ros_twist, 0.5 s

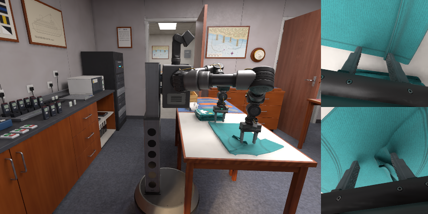R 496 -252 27, -1 0 -100, -100 4 1, 66. L 437 108 35, -1 0 -100, -100 5 1, 52. Base. Camera -44 -1188 509, -1 96 -27, 100 1 0

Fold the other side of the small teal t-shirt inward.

right_twist: {linear: {x: 0.071, y: -0.004, z: 0.033}, angular: {x: 0.00, y: 0.00, z: 0.00}}
right_gripper: {position: 0.055}
left_twist: {linear: {x: 0.052, y: -0.002, z: 0.025}, angular: {x: 0.00, y: -0.01, z: 0.00}}
left_gripper: {position: 0.049}
cmd_vel: {linear: {x: 0.000, y: 0.000}, angular: {z: 0.000}}
